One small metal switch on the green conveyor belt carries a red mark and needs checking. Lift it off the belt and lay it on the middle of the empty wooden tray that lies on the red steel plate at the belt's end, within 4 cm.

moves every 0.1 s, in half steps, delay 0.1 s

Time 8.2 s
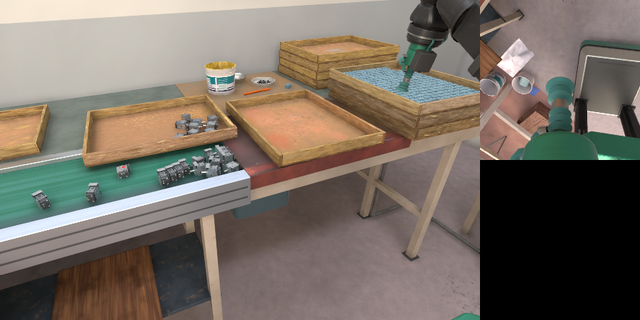C531 R582551409490599512599511491040e590514381

hold
R488502502500498500500
R470504504502494500500
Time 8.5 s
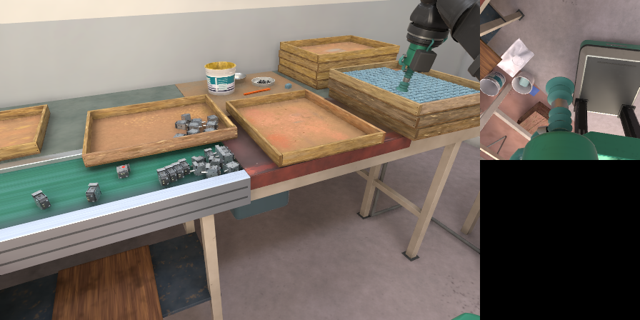C531 R582551409490599512599511491040e590514381

R447508510504490499500
R423512513506486501500
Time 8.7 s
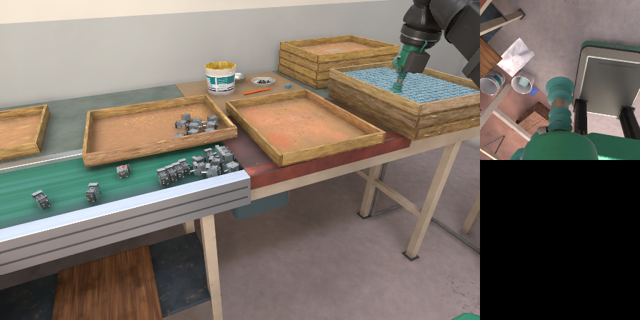C531 R578552410490599513599511494040e587514381

R405514516510484502500
R397516515515484504500
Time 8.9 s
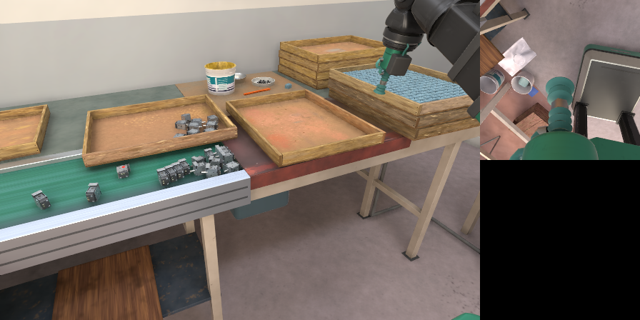C531 R565553412488598516599511502040e577516382

R397518515517484506500
R393520518519484507500
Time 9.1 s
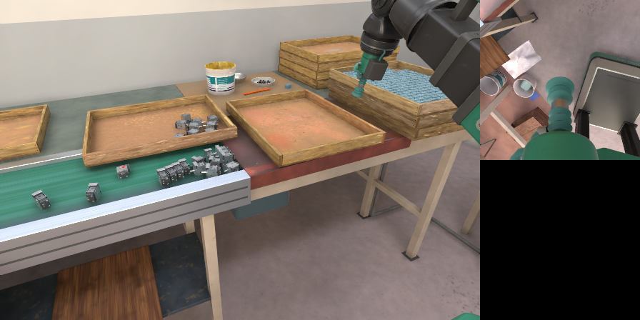C531 R554555414486597521599513508040e568518381

R395520518519484507500
R395520518522486509500
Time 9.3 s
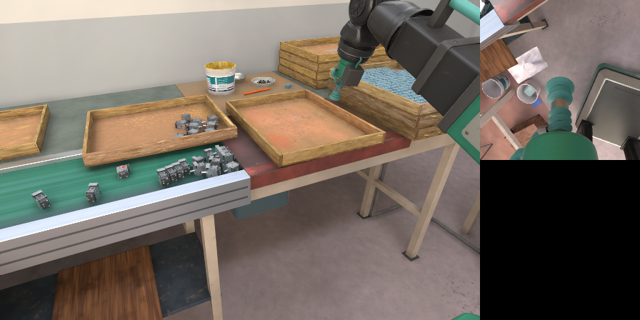C531 R546557415483595526598514513040e564519381

R397520517520486509500
R395524516518486510500
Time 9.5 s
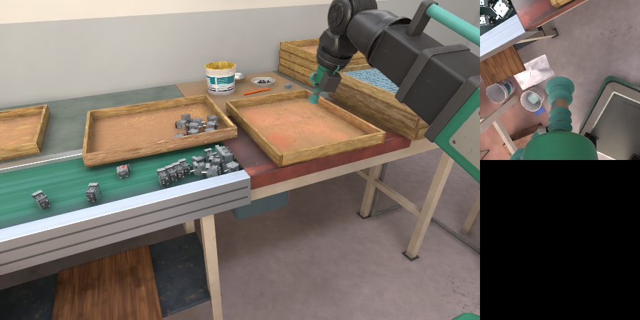C531 R531560418478592533596516521040e552524380

R395524518513488508500
R393524518511488506500
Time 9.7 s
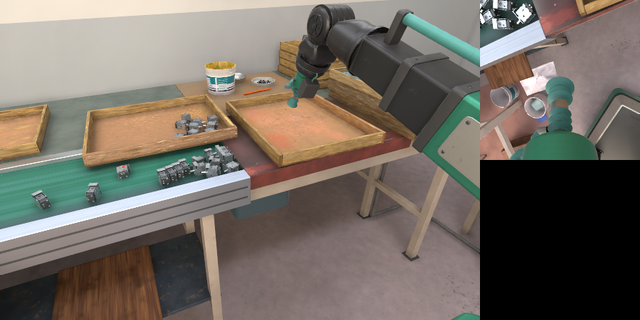C531 R520563419474589537595517527040e544527381

R397524517509488503500
R399526517504488501500
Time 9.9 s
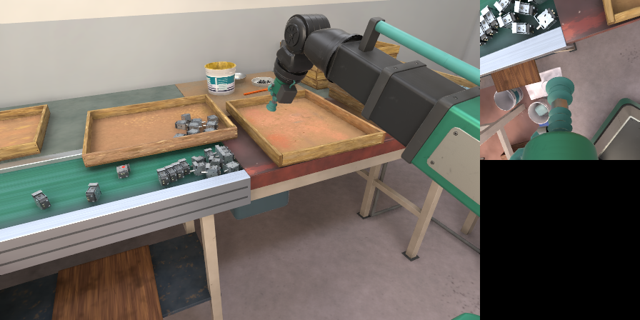C531 R509565421471588539593517532040e535530382

R399528517502490502500
R395530516502490502500
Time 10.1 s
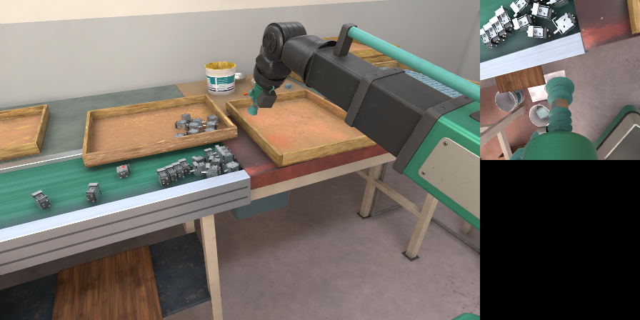C531 R501568423470587538592517535040e531531384

R397530515502490502500
R401532517502490502500
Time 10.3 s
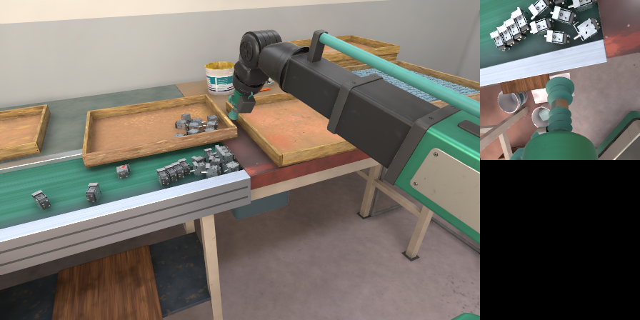C531 R489571425468587538591517538040e521534386

R397534517502490502500
R399534517502492500500
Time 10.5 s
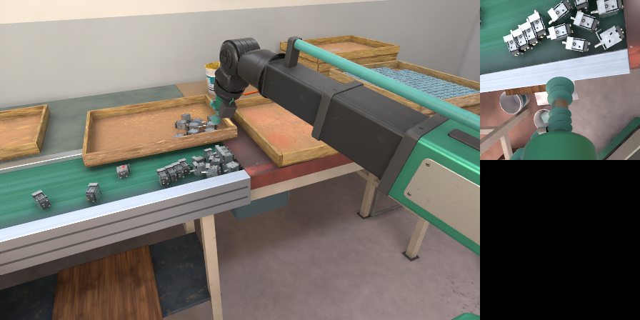C531 R476576427466586537589517542040e508538390

R397536517500492500500
R399540515500492502500
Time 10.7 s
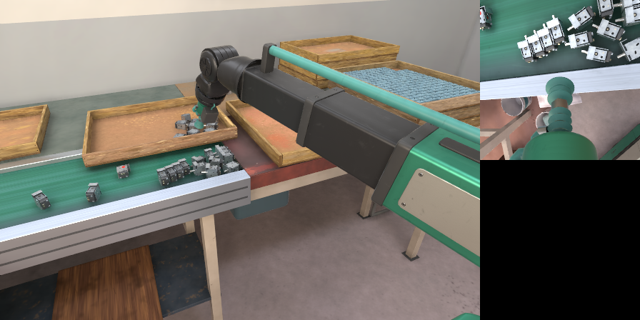C531 R464580429465586537588516545040e497541393

R403540514502494502500
R403542514502494502500
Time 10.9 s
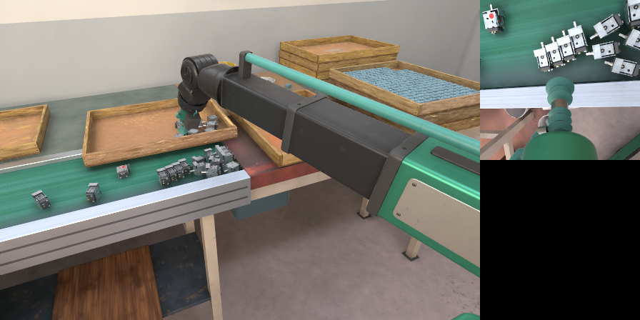C531 R456583430464586536587517547040e493543394

R405544516500494500500
R405548516500494498500
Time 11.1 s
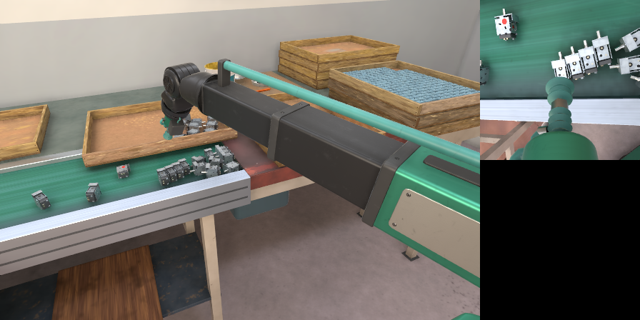C531 R443589432463586536586516549040e478550398

R407550516497494496500
R409554514493494493500
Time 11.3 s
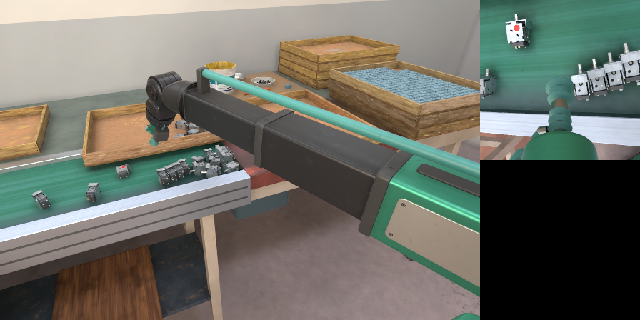C531 R435593434464586535585516550040e473552399

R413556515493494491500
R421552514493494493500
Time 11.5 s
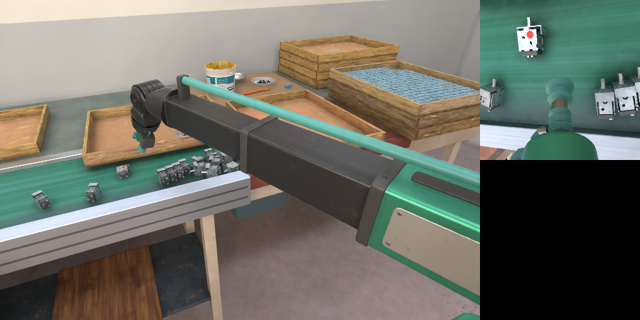C531 R423601436466589531584514552040e458558404

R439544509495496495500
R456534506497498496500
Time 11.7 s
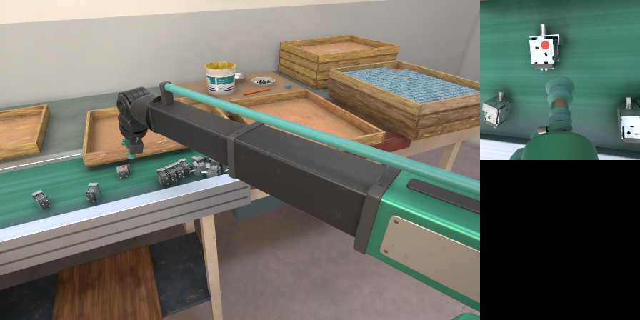C531 R416606437468590528584513553040e451562407

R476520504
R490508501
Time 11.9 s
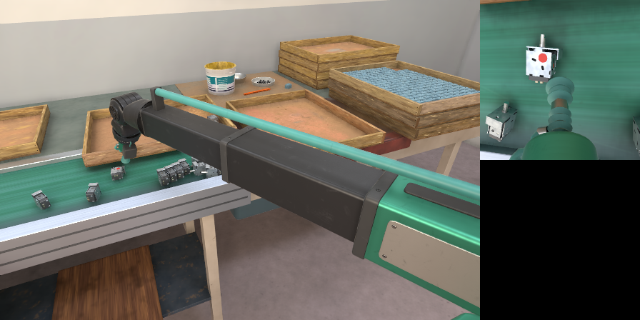C531 R413608438468591528584513554040e447564408

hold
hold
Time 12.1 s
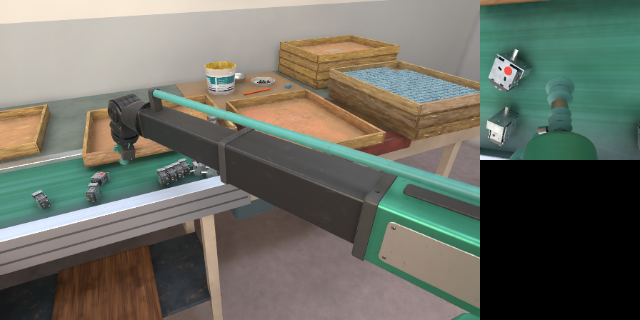C531 R413608438468591528583513554040e447565408

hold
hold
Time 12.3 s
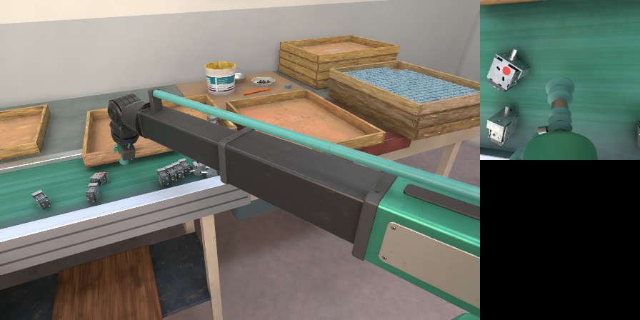C531 R413608438468591528583513554040e447565408

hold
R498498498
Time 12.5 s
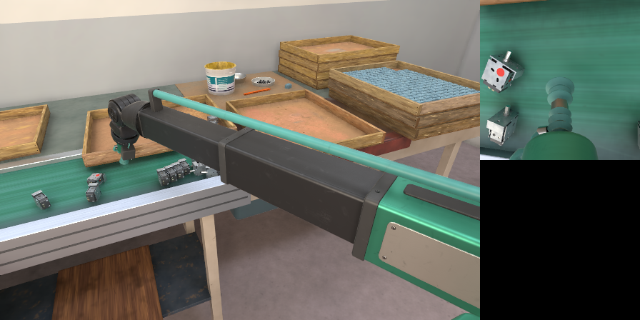C531 R413608438468591528583513554040e447565408

R484490488498498498500
R466482477495494497500
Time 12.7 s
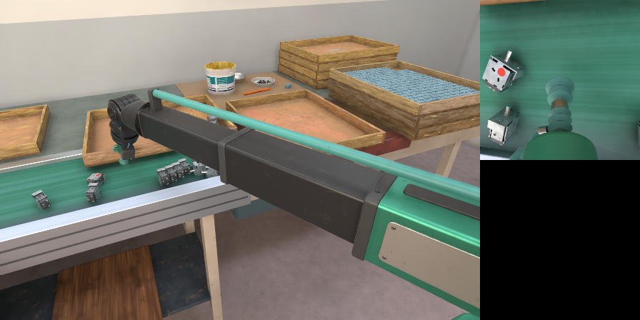C531 R412608437468591528583513554040e447565408

R446482464495492495500
R433488455493492491500
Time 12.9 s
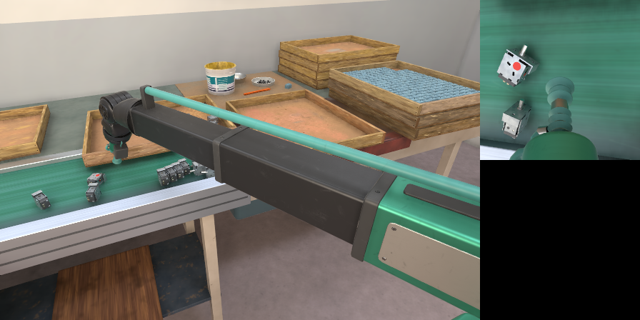C531 R408606434469592525582513556040e443563407

R439496459495492493500
R457502470495494495500
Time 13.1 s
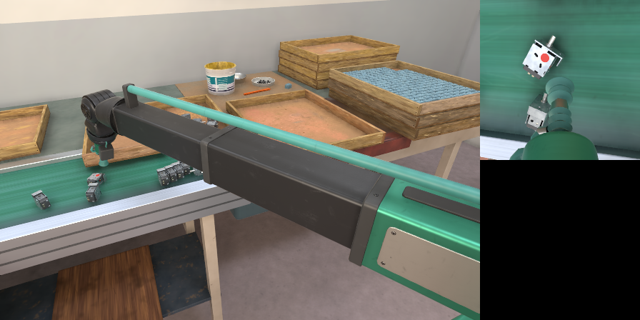C531 R399605428471593522580511558040e432560403

R479502483
R493500495
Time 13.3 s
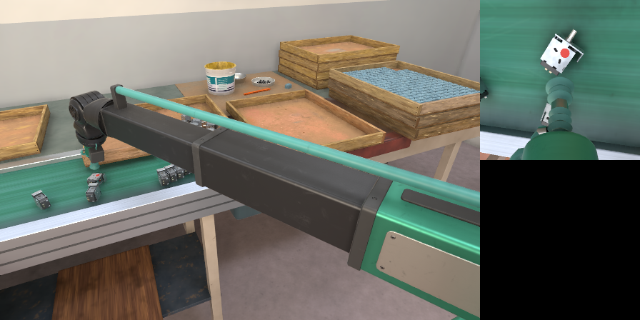C531 R396605426472594520580511559040e430561402

R500500500
hold
hold
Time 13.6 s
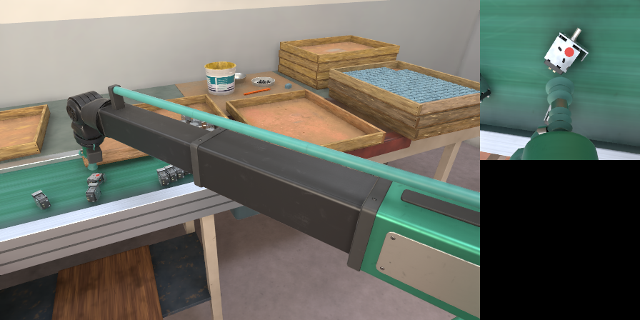C531 R396606426472594520580511559040e429561402

R497504507497500494500
R492508511492500487500
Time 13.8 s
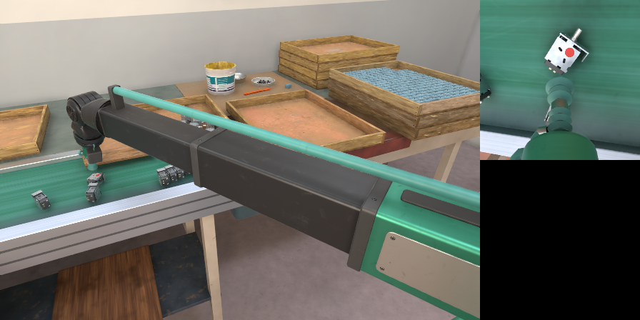C531 R396606426473594520580511559040e429561402

R486518516485500480500
R486524516482500474460
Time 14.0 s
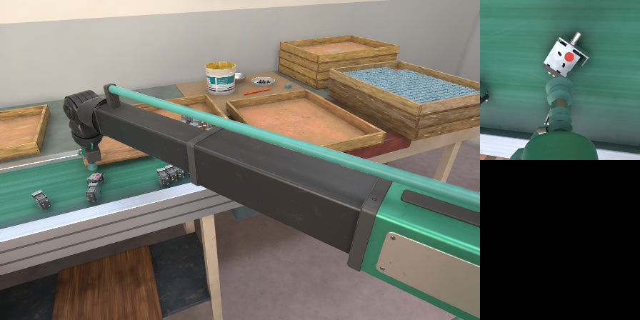C531 R394608428480597514581508559040e424561407

R490530514482500472500
R493532507482500476500
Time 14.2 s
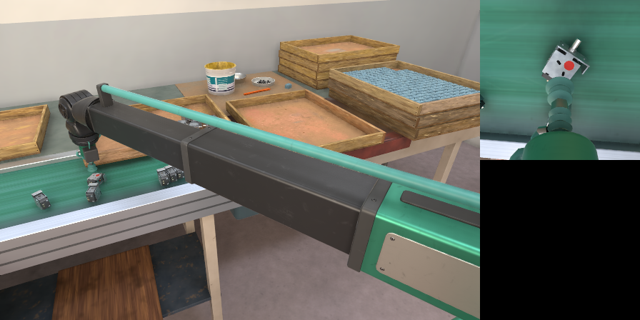C531 R393611430491599507581503558040e418563411

R497526505485502482500
R500520502492500489500
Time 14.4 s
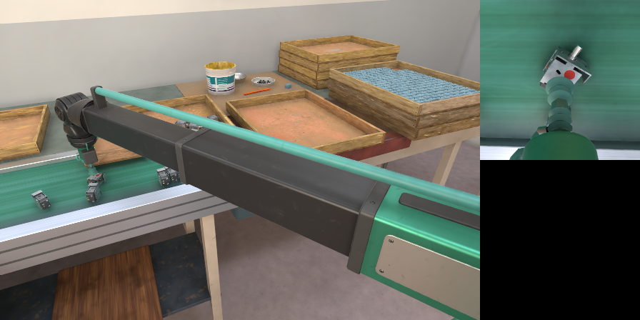C531 R392613430496600503581502558000e415564413

R500518500497500494500
R500514498
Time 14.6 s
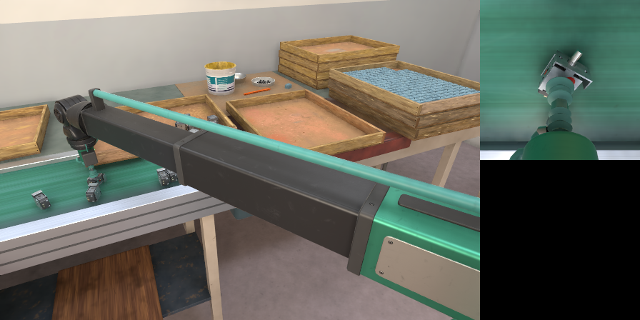C531 R392616430500600500582500558000e413567415

R500508500
hold
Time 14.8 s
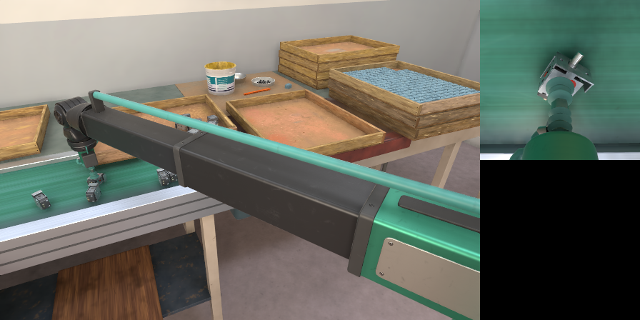C531 R392616430500600500582500558000e413568415

hold
R500490500500500502500
R500472500503500506500
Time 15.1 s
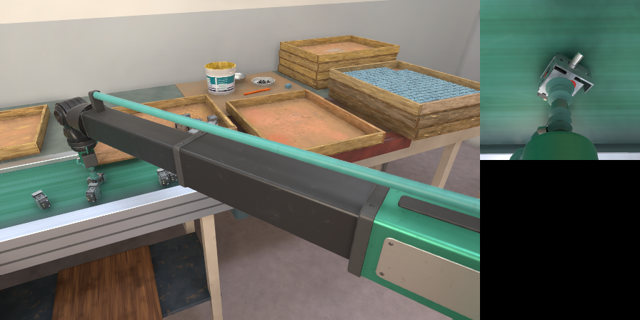C531 R392616430500600500582500558000e413568415

R504448501510500513500
R510434502515500522500
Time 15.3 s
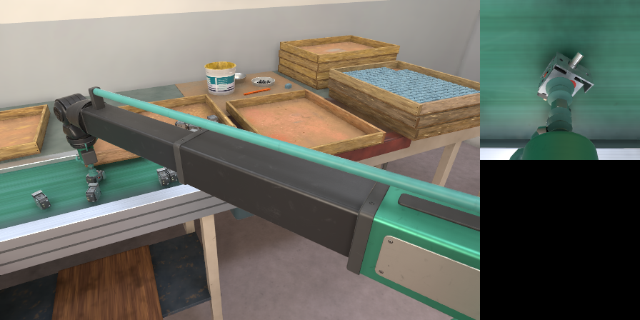C531 R393610430495600503582502558000e415563414

R521434505518502526500
R527438506520502523500
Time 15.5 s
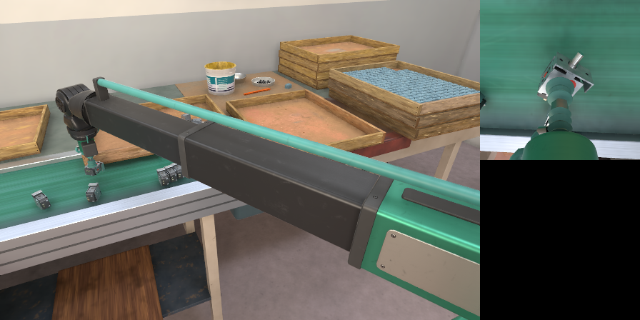C531 R395603431486599510582506557000e421557411

R527450506517502520500
R523466505510502515500
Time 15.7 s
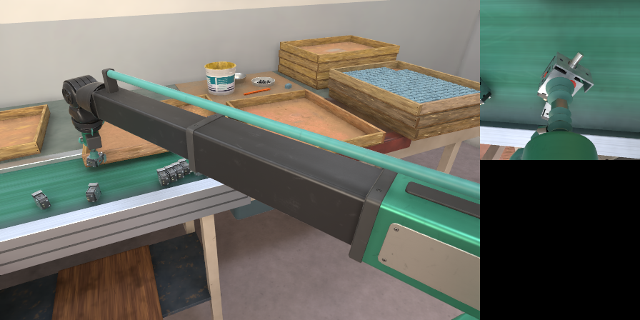C531 R397599431480597515582507557000e425554410

R513484504505502507500
hold
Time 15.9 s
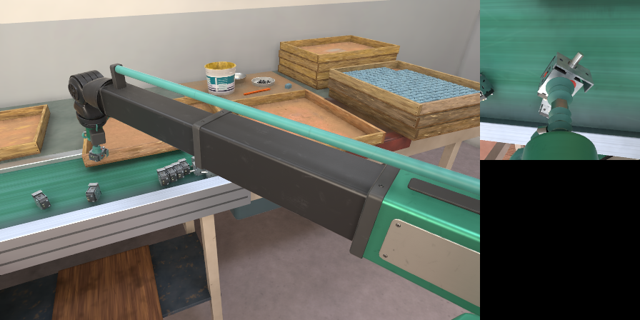C531 R399596432476595518582510557000e430552408

hold
hold
R518494510502502502500
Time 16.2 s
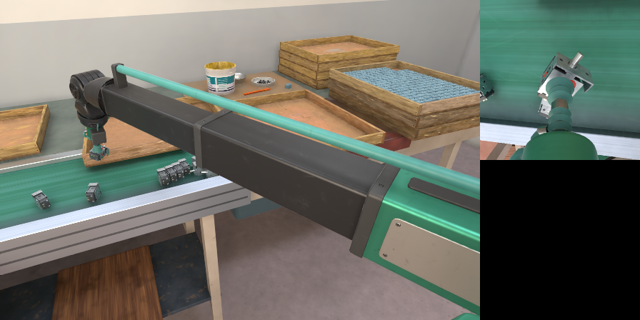C531 R399596432476595519582509557000e431551408

R537488521503504506500
R559484532508506513500
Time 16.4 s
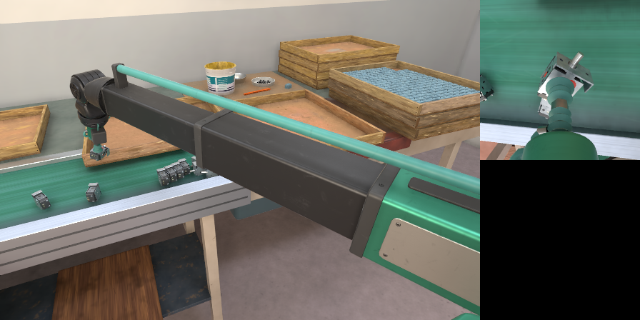C531 R400595433476595520582509557000e432551408

R573484540515508518500
R584484548519512521500
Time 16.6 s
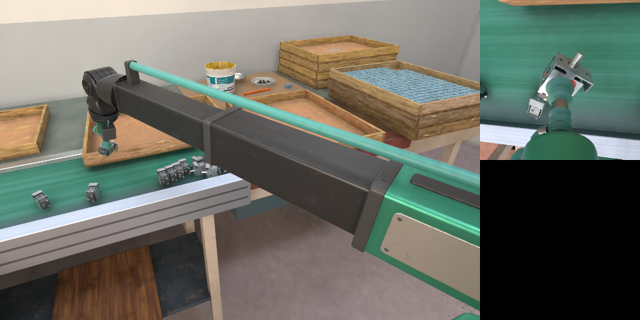C531 R409593437470592524583512555000e445550410

R591484553519512521500
R593488553514512514500
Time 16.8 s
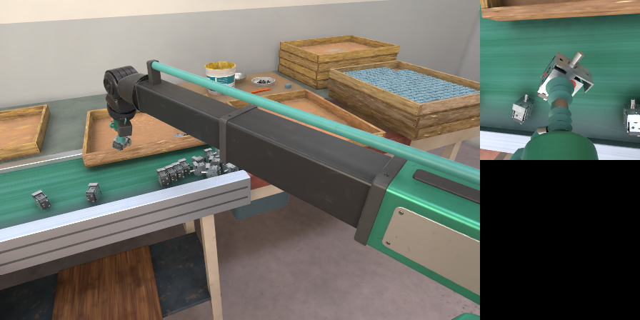C531 R416592441466589530584514552000e451551410

R593490553507512505500
R595490557502514500500
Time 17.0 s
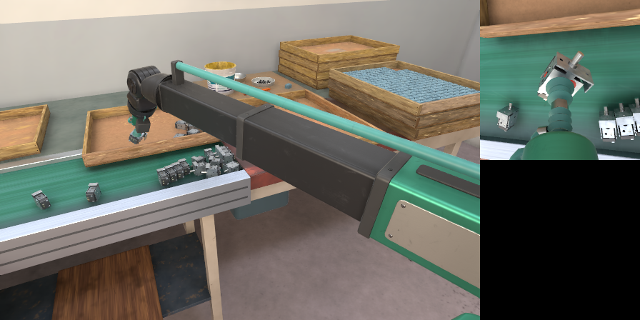C531 R426590447462585536585517550000e462551412

R597490556500514498500
R595492555500512498500
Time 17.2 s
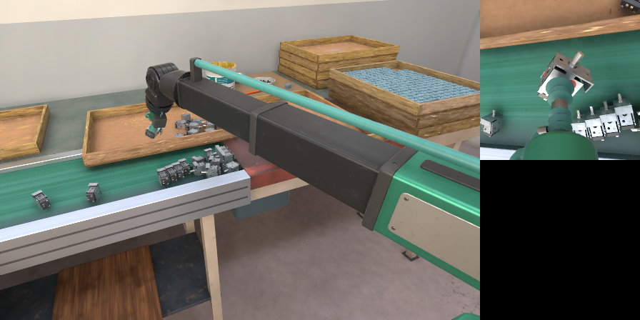C531 R436589453464585539588517545000e471550416

R595494555500512500500
R597494554500514500500
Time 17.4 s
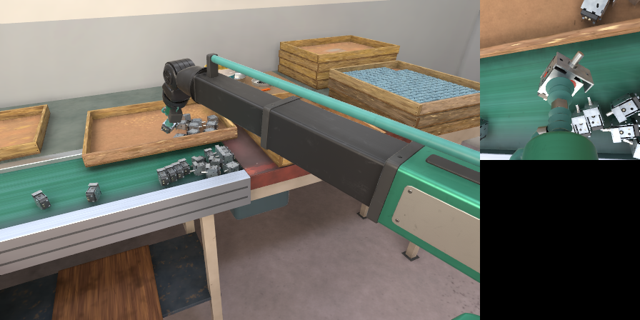C531 R449588460466585541590516540000e484549423

R595494553500514500500
R595496555500514500500
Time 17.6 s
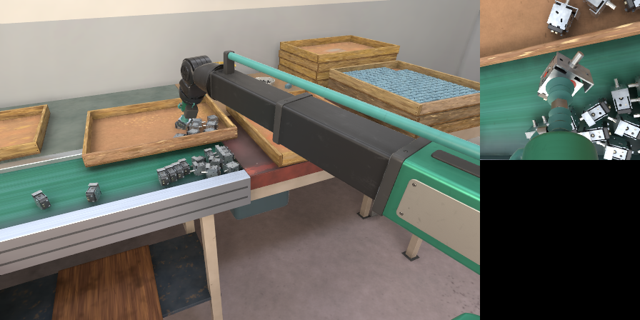C531 R459588466468585542592517536000e492549427

R595498555500514498500
R595500555500512498500
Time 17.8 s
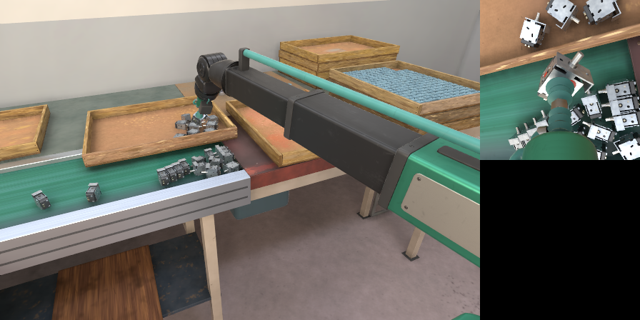C531 R467588470470585543593517532000e496549429

R597500556500514500500
R597500554500514500500
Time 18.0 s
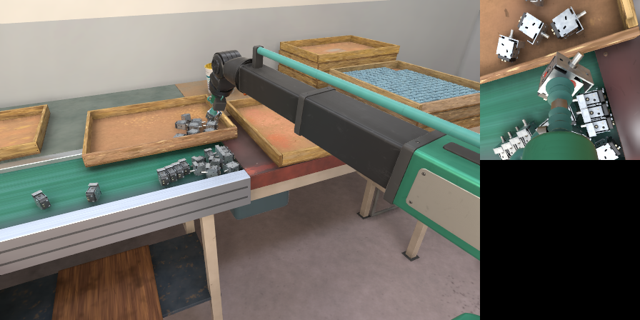C531 R478587476472585544595516528000e504549434

R595502555500514500500
R595504555500514500500
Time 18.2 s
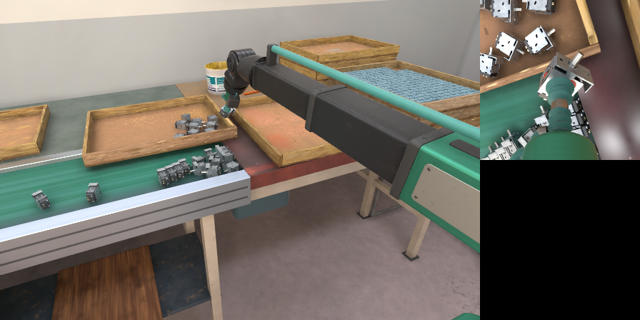C531 R491588483475585546596517522000e517549441

R597506556500514498500
R597508554493514495500
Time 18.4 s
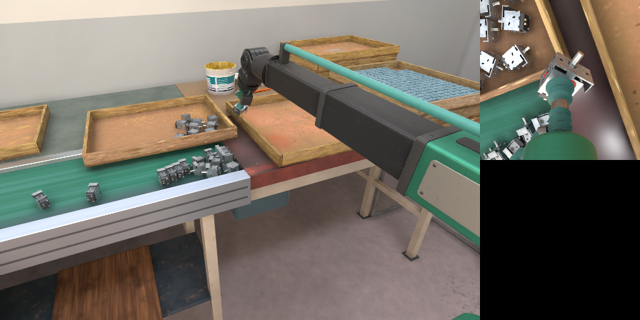C531 R501588489477585547597517516000e525549445

R597510554485514494500
R593512555476512491500
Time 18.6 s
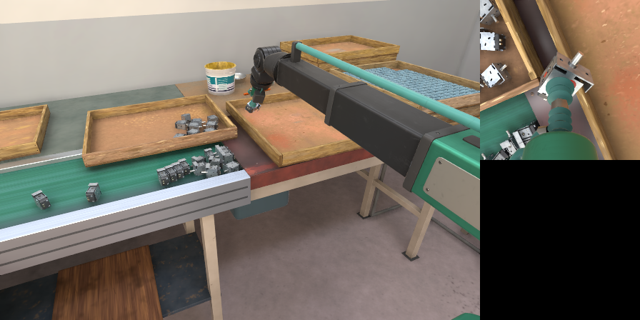C531 R512589495481587545598515511000e532549453

R587514552472512488500
R584520548468512487500
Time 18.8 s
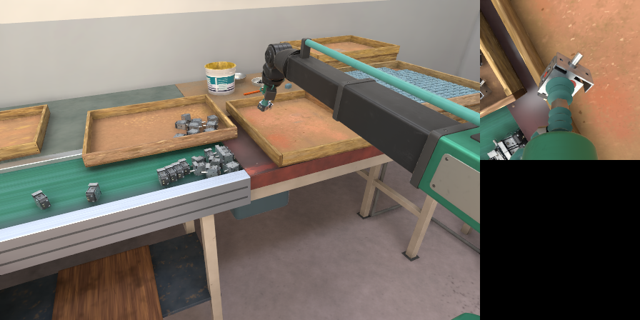C531 R522591501486592537599513505000e538548462

R582526546466510487500
R577536545466510489500
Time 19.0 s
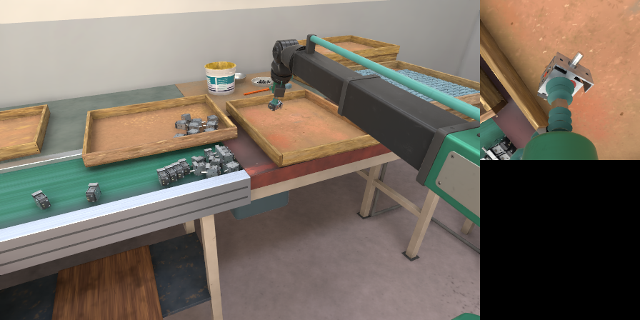C531 R530593506492596526600509500000e543549472

R573548542466510491500
R553558531473508492500
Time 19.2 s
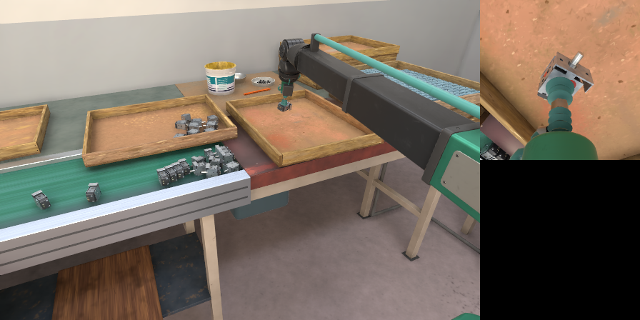C531 R539597511496599514600505495000e549552482

R531560520481504495500
R515548508489502496500
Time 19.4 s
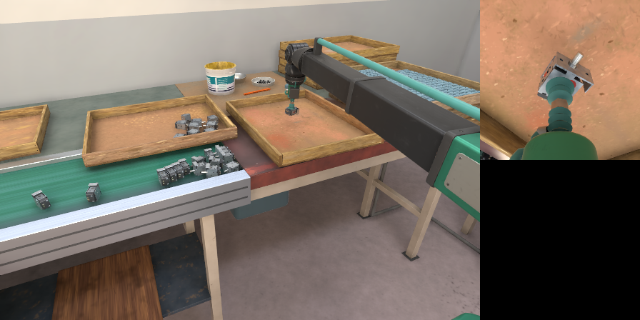C531 R544604514499600505600502492000e551558488

R506536501493500497500
R500526500
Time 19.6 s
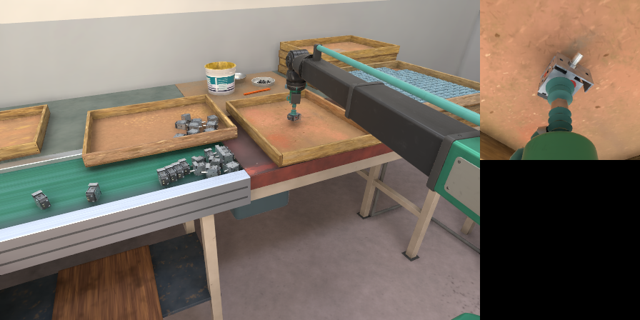C531 R545609514500600501600500492000e551562490

R500520500
R500510500
